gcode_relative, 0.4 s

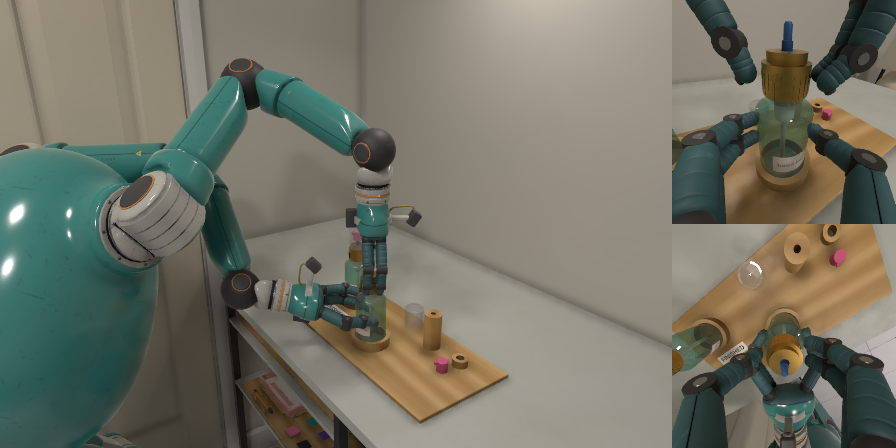R 357 -432 137, -1 0 -100, -78 -63 0, 46, tips 0 -32 145, 12 31 147, -12 31 146. L 352 -428 72, 62 -75 -23, -77 -64 -1, 50, tips 0 33 145, 12 -33 146, -12 -34 146. Camera -326 -880 533, 75 57 -33, 61 -80 -1

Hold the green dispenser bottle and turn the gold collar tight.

T1 G91 G1 X-0.3 Y0.2 Z-0.3 A0.2 B-0.4 C25.2 S46.1
T2 G91 G1 X0.0 Y0.0 Z0.0 A0.0 B0.0 C0.0 S34.9
